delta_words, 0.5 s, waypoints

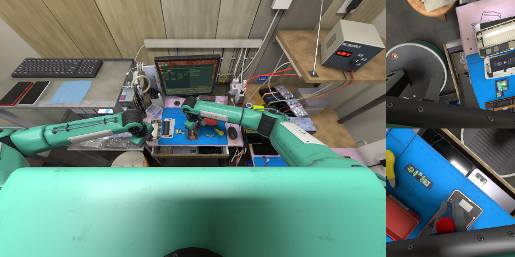R 25 703 378, 20 96 -19, -64 -2 -77, 6. L -235 629 274, -1 100 0, 42 0 91, 27. Base. Head 0 60. Camera 765, 0 87 50, 100 0 0

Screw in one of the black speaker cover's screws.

R right 6 down 6 cw 68 tipright 2 close 6 L right 0 B500500500
